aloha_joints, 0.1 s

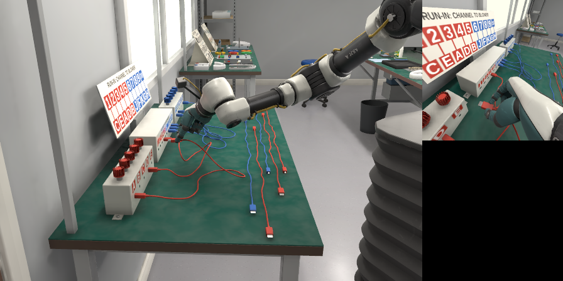R joints -9 54 94 6 -78 134, 385 -639 111, 48 -19 -86, -37 -93 0, 4, tips 16 33 124, 16 59 125, 7 45 63, -10 43 56, -22 42 51. Torso joints 387. Base. Camera 780 389 507, -41 -84 -35, -89 45 -1
[-0.156, 0.943, 1.648, 0.102, -1.369, 2.344, 0.04, 0.016, 0.033, 0.124, 0.016, 0.059, 0.125, 0.007, 0.045, 0.063, -0.010, 0.043, 0.056, -0.022, 0.042, 0.051, 0.387, 0.000, 0.000, 0.000]

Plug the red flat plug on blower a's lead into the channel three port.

[-0.033, 0.901, 1.514, 0.072, -1.420, 2.329, 0.00, 0.017, 0.043, 0.121, 0.018, 0.049, 0.122, 0.007, 0.046, 0.063, -0.010, 0.043, 0.056, -0.022, 0.042, 0.051, 0.387, 0.000, 0.000, 0.000]
